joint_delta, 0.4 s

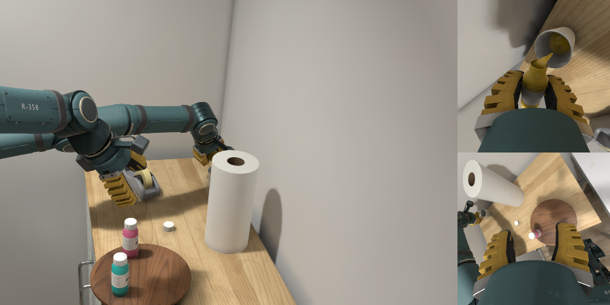R joints 23 14 54 118 -58 41 -92, 522 -69 1179, 56 13 -82, -33 -87 -37, 62. L joints -8 78 -63 32 16 54 107, 810 363 987, 32 48 -82, -81 -30 -50, 31. Torso joints 115. Camera 391 -936 1725, 30 83 -47, 95 -29 10

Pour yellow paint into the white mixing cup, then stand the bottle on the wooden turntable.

R500500500500500500500499 L502512485479485518509469
